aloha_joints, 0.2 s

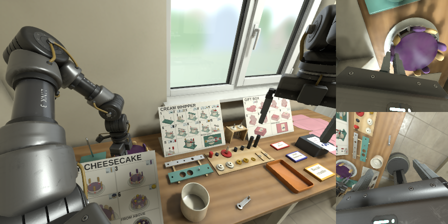R joints 150 -13 -144 73 -28 74 -170, 527 2 1168, 0 0 -100, 0 -100 0, 110. L joints -24 130 -15 127 -36 8 -103, 334 510 855, 0 0 -100, 84 54 0, 11. Torso joints 634. Base. Camera 120 59 1358, 67 57 -47, 64 -77 0
[-0.410, 2.264, -0.257, 2.213, -0.630, 0.132, -1.805, 0.10, 2.627, -0.229, -2.511, 1.273, -0.496, 1.291, -2.967, 1.00, 0.634, 0.000, 0.000, 0.000]

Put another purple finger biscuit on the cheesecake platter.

[-0.492, 2.227, -0.230, 2.198, -0.614, 0.070, -1.814, 0.09, 2.627, -0.228, -2.510, 1.274, -0.496, 1.291, -2.967, 1.00, 0.634, 0.000, 0.000, 0.000]
